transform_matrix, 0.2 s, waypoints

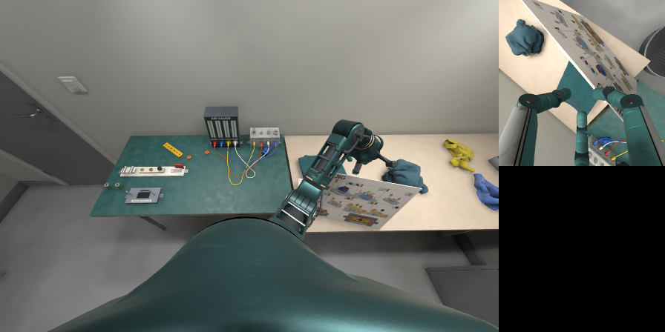R 442 -459 1168, 6 -33 -94, 2 95 -32, 41, tips 0 -29 153, 25 14 153, -25 14 152. Base. Camera 100 -5 1714, 55 -4 -83, -7 -100 0
matrix: -0.998 0.017 0.058 0.442 -0.003 0.946 -0.325 -0.459 -0.060 -0.325 -0.944 1.168; gripper: 0.041; thumb: 0.000 -0.029 0.153; index: 0.025 0.014 0.153; middle: -0.025 0.014 0.152
base: 0.000 0.000 0.000

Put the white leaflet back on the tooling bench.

matrix: -0.995 -0.099 -0.024 0.441 -0.082 0.918 -0.389 -0.501 0.061 -0.385 -0.921 1.156; index: 0.024 0.015 0.153; middle: -0.025 0.015 0.152
base: 0.001 0.000 0.001
